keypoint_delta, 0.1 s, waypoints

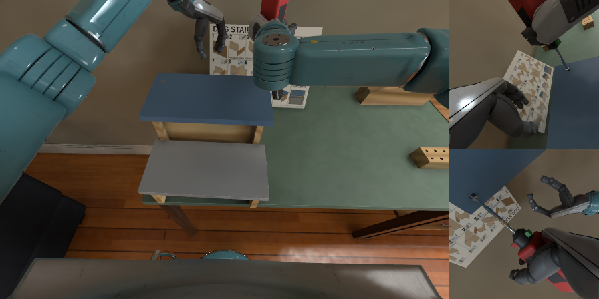R 139 193 492, 70 6 71, -72 0 70, 0, tips 16 22 126, 20 41 105, 5 34 94. L -39 273 523, 0 100 1, -73 0 -68, 40, tips 15 -19 124, 21 -74 125, 4 -75 125. Base. Camera 1370, 0 83 56, 100 0 0

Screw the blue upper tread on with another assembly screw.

R498518502501495499507495493t502507500i499490493m500492483 L499501501500499500500499500t500500500 B500499500
